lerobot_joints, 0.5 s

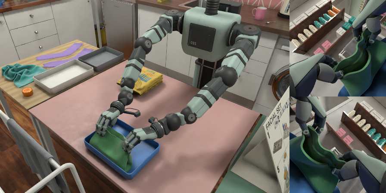R joints 84 0 31 37 -13 30 -39, 792 -53 881, 72 16 -67, 66 15 74, 7, tips 13 33 102, 17 52 105, 3 52 105, -11 49 103. L joints 79 9 48 36 -23 16 -60, 790 73 887, 70 -25 -67, -64 21 -74, 4, tips 14 -35 102, 18 -51 105, 3 -51 105, -11 -45 102. Torso joints 700. Base. Camera 1182 471 1534, -63 -51 -59, -63 78 0
{"right_j1.pos": 84.3, "right_j2.pos": 0.0, "right_j3.pos": 30.6, "right_j4.pos": 36.7, "right_j5.pos": -12.7, "right_j6.pos": 30.1, "right_j7.pos": -39.1, "right_grip.pos": 8, "right_thumb_x.pos": 12.9, "right_thumb_y.pos": 32.7, "right_thumb_z.pos": 102.3, "right_index_x.pos": 17.1, "right_index_y.pos": 52.2, "right_index_z.pos": 105.3, "right_middle_x.pos": 3.0, "right_middle_y.pos": 52.0, "right_middle_z.pos": 104.9, "right_ring_x.pos": -10.8, "right_ring_y.pos": 48.5, "right_ring_z.pos": 102.5, "left_j1.pos": 79.5, "left_j2.pos": 8.8, "left_j3.pos": 48.3, "left_j4.pos": 35.9, "left_j5.pos": -23.2, "left_j6.pos": 16.3, "left_j7.pos": -60.1, "left_grip.pos": 4, "left_thumb_x.pos": 13.9, "left_thumb_y.pos": -34.9, "left_thumb_z.pos": 102.5, "left_index_x.pos": 17.6, "left_index_y.pos": -50.8, "left_index_z.pos": 105.2, "left_middle_x.pos": 3.4, "left_middle_y.pos": -51.2, "left_middle_z.pos": 105.4, "left_ring_x.pos": -10.6, "left_ring_y.pos": -45.4, "left_ring_z.pos": 101.8, "t1.pos": 699.7, "forward.pos": 0.0, "left.pos": 0.0, "turn_left.pos": 0.0}

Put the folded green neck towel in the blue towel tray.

{"right_j1.pos": 91.1, "right_j2.pos": 3.0, "right_j3.pos": 33.1, "right_j4.pos": 50.5, "right_j5.pos": -5.3, "right_j6.pos": 29.8, "right_j7.pos": -38.8, "right_grip.pos": 0, "right_thumb_x.pos": 14.3, "right_thumb_y.pos": 46.3, "right_thumb_z.pos": 96.9, "right_index_x.pos": 16.8, "right_index_y.pos": 40.7, "right_index_z.pos": 101.1, "right_middle_x.pos": 3.6, "right_middle_y.pos": 47.1, "right_middle_z.pos": 102.7, "right_ring_x.pos": -10.5, "right_ring_y.pos": 46.3, "right_ring_z.pos": 101.7, "left_j1.pos": 85.2, "left_j2.pos": 14.5, "left_j3.pos": 51.2, "left_j4.pos": 51.5, "left_j5.pos": -13.8, "left_j6.pos": 18.8, "left_j7.pos": -62.9, "left_grip.pos": 0, "left_thumb_x.pos": 15.0, "left_thumb_y.pos": -48.3, "left_thumb_z.pos": 96.8, "left_index_x.pos": 17.0, "left_index_y.pos": -39.0, "left_index_z.pos": 100.8, "left_middle_x.pos": 3.8, "left_middle_y.pos": -46.1, "left_middle_z.pos": 103.1, "left_ring_x.pos": -10.6, "left_ring_y.pos": -45.4, "left_ring_z.pos": 101.9, "t1.pos": 698.5, "forward.pos": -0.2, "left.pos": 0.0, "turn_left.pos": 0.0}
